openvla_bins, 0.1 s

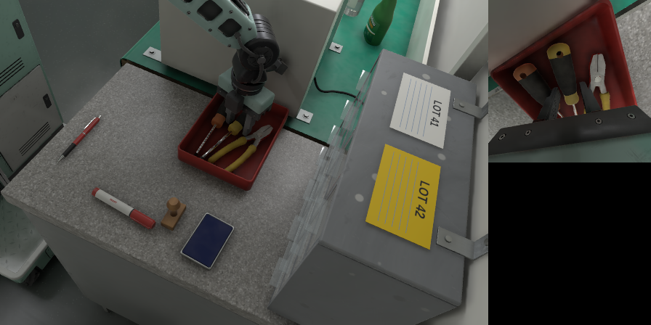R -12 -88 859, -15 56 82, 77 58 -26, 38. Camera 676, 14 -56 -82

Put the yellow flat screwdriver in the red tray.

128 128 128 128 128 128 100
